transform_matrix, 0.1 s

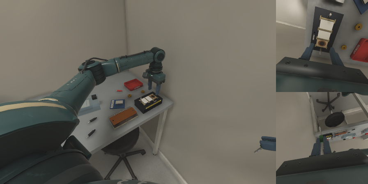R 409 -147 190, 21 67 -71, -95 32 2, 10. L 562 269 95, 0 -1 -100, 32 95 -1, 54. Base. Head 36 37. Camera 100 51 459, 65 47 -60, 58 -81 0
right matrix: -0.238 -0.948 0.210 0.409 -0.673 0.317 0.669 -0.147 -0.701 0.018 -0.713 0.190; gripper: 0.010
left matrix: -0.947 0.321 0.004 0.562 0.321 0.947 -0.011 0.269 -0.008 -0.009 -1.000 0.095; gripper: 0.054
base: 0.000 0.000 0.000
head: 0.623 0.643

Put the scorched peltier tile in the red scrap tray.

right matrix: -0.238 -0.948 0.210 0.409 -0.673 0.317 0.669 -0.147 -0.701 0.017 -0.713 0.190; gripper: 0.000
left matrix: -0.947 0.321 0.005 0.562 0.321 0.947 -0.011 0.269 -0.008 -0.009 -1.000 0.089
